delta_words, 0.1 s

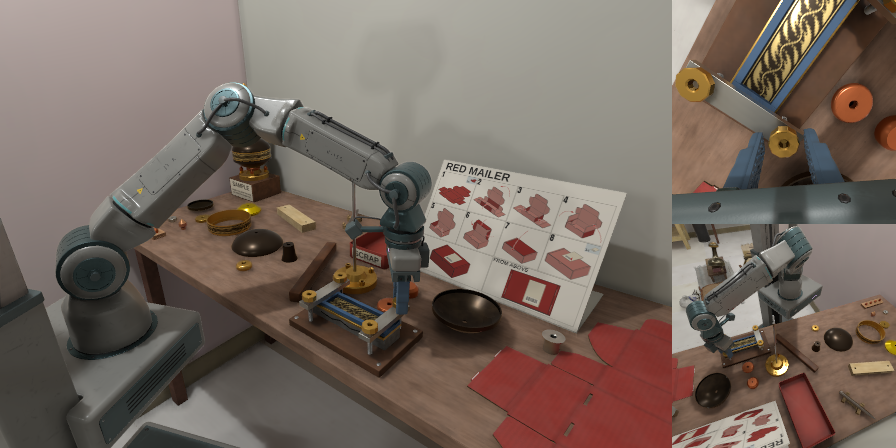R 107 447 658, -1 100 0, 2 0 100, 37. Base. Camera 528, -1 40 92, 100 3 0

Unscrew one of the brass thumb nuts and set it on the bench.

R right 0 cw 1
